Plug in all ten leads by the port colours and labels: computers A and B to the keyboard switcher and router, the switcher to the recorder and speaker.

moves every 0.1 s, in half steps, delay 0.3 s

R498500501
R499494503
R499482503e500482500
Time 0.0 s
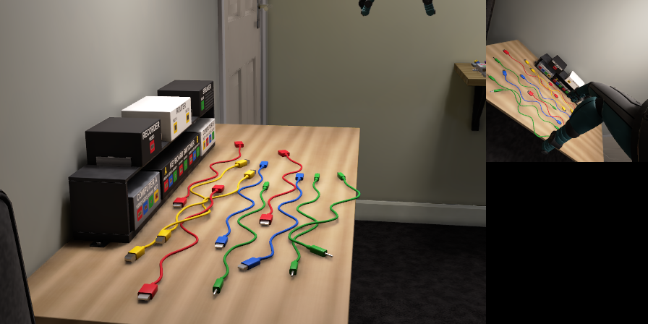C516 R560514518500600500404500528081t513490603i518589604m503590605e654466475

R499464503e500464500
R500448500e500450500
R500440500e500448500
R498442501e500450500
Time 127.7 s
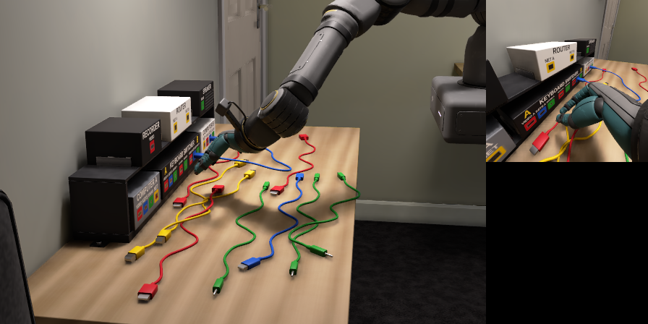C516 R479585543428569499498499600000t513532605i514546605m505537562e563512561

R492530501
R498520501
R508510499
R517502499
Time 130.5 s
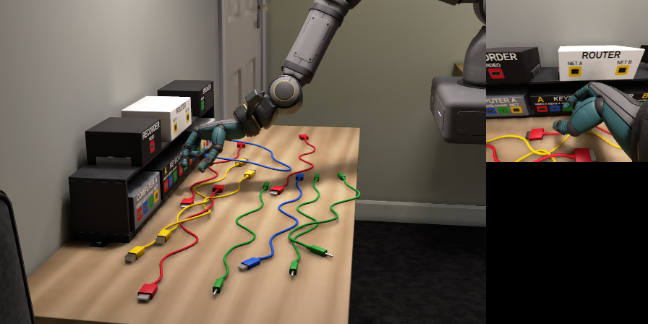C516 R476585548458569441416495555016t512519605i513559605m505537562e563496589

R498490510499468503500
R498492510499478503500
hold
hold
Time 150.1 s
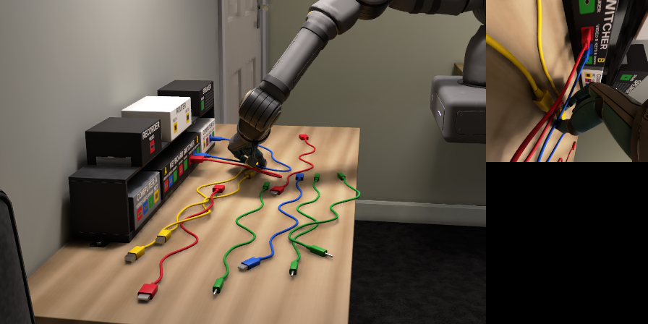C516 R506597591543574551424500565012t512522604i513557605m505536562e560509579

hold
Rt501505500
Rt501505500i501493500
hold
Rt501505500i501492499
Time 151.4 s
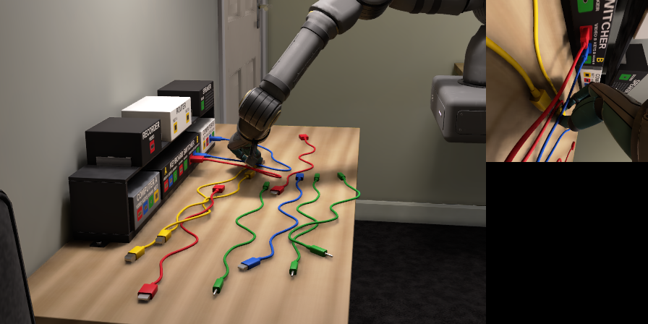C516 R505597592543574552424499565002t513530604i514551607m505536560e560509579

Rm500500497
hold
R501504497
R501498497m500500498
R502482499499498498500
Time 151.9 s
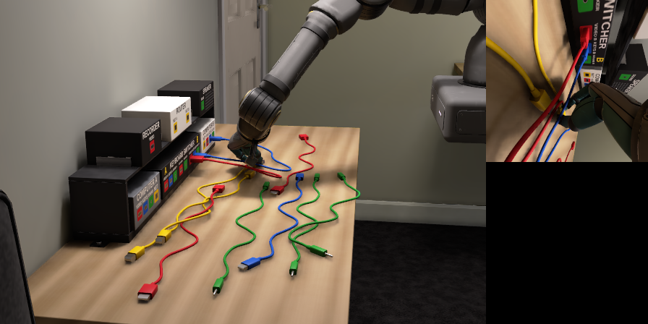C516 R505597592543574552424499565001t512530604i515551607m505536556e560509579

R503462501500494500500
R502448504502484504500t503516494i501480491m500501499
R502450505503472507500t503510497i500485495e514432522
R501462506506462508500t503508498i500487496m500501499
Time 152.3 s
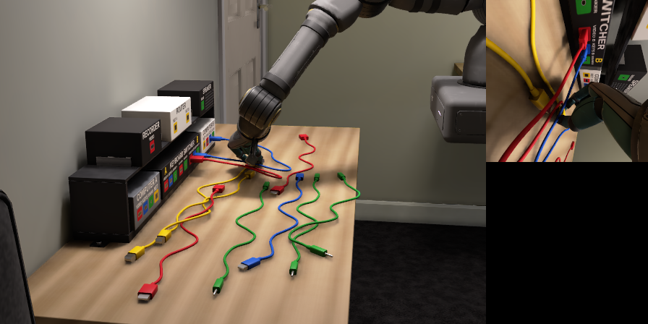C516 R506595591543574552423500564001t511530604i516551607m505536554e560508579

R501478508506458508500
R501488508504458509500t502510497
R502494510505458511500
R502496510503456512500
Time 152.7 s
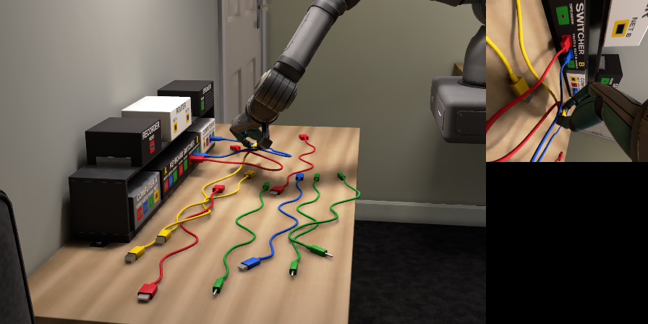C516 R505588592532574559415495552003t511528604i514550607m505537553e562497582

R502498510502456510500
R503498512501456506500
R503498512501456506500
R503498512500456504500
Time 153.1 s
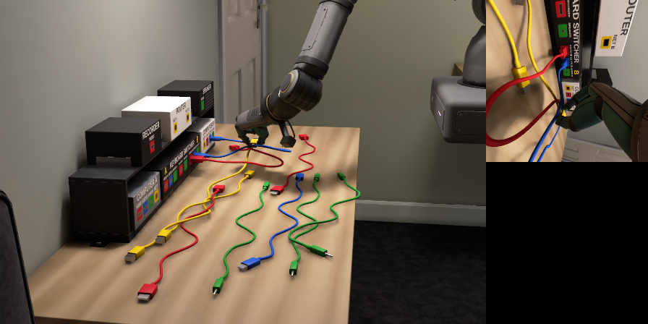C516 R505586594506574567404487523004t512528605i514550606m505538552e565489584

R501498513500456504500
R501498513499454503500
R501498513499454503500e516484539
R501498513498454501500e515490544
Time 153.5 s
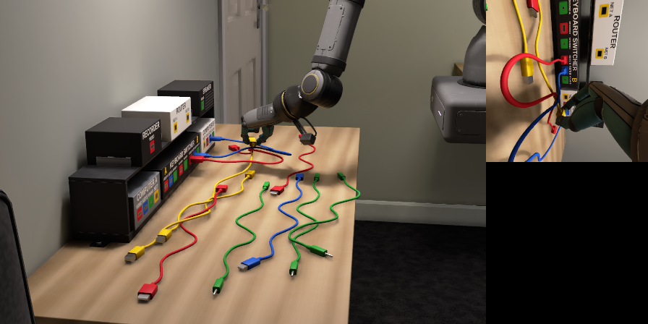C516 R505586596485573566401484496004t512528605i514550606m505538552e567484586

R499498513498456501500t502512496i502486495e516492545
R499498513500454500500
R499498513500454500500t502514496i502484494
R499498513501454497500t502516495i502483493
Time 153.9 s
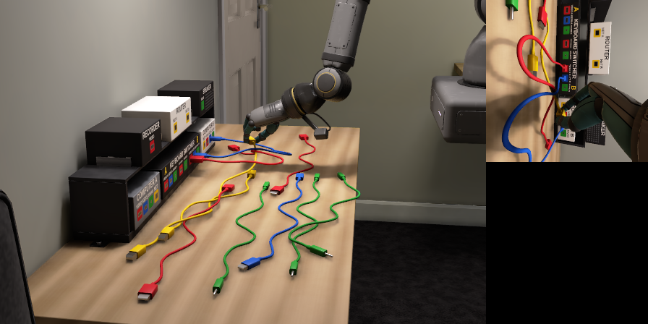C516 R504586598468573560406483471003t512528605i514550606m505538552e570481592

R499498513501454497500t502518494i503481492
R499498513503454497500t503520493i504480492
R499498513503454497500t503522492i504478491
R498498514505456496500
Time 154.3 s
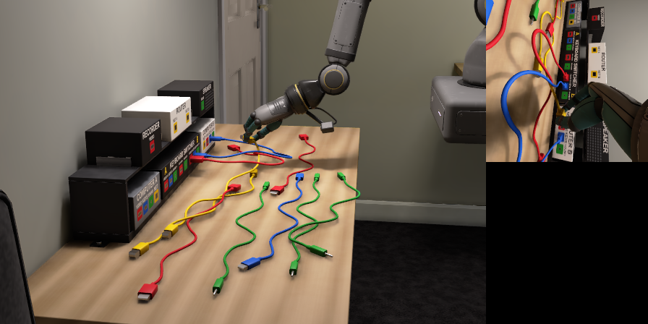C516 R504585600452574547419484443003t512528605i513549606m505538552e573480600

R498498514505456496500t502518494i504480492
R498498514506456495500t502516495i503482493
R498498514508454494500t501510497i502488496
R493500514511454495500
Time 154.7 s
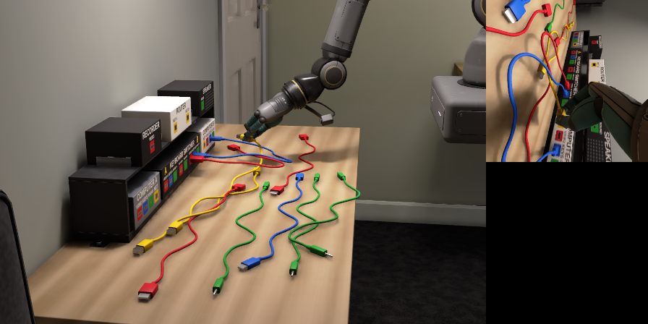C516 R503585602442574534438487423003t512529605i513550606m505538552e577480608

R485502516511456495500
R472510515511460495500i502487496
R455516518509466496500
R446522516505474498500
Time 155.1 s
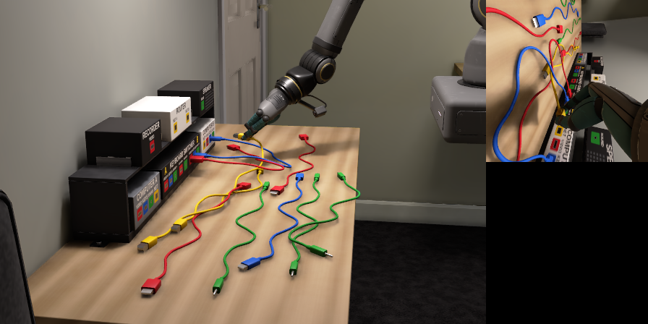C516 R502585604436574521462493408003t512528605i513550606m505538552e579482613

R449522512
R459516507
R472510506
R484504503
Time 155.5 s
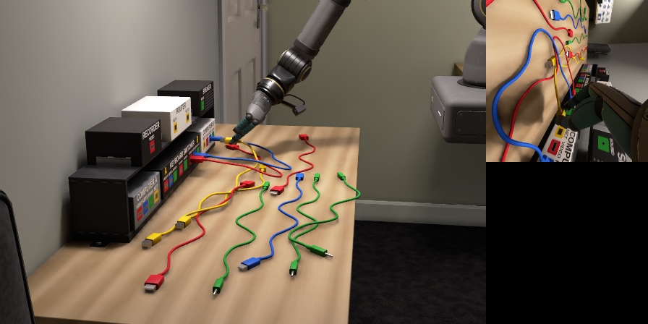C516 R494588607435575511481498402003t512528605i513550607m505538552e574489613

R492502501501500502500
hold
R500500500
hold
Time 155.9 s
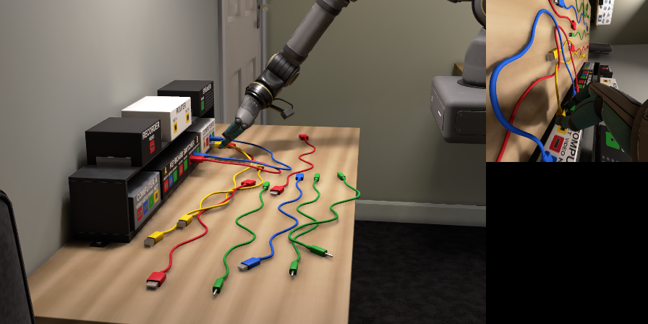C516 R489590608435575511482498402003t512528605i513550607m505538552e571495611

Rt499511497
hold
hold
R496498502500502500500
